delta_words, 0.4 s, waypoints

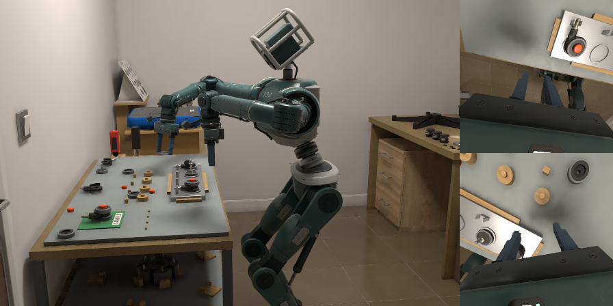R -286 471 1962, -13 98 -14, -73 1 69, 66. L -69 413 1564, 1 100 1, -10 -1 99, 31. Base. Camera 585, 0 24 97, 100 2 0

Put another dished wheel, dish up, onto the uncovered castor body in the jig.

R left 93 down 24 away 6 tipnear 6 cw 25 tipleft 10 L right 0
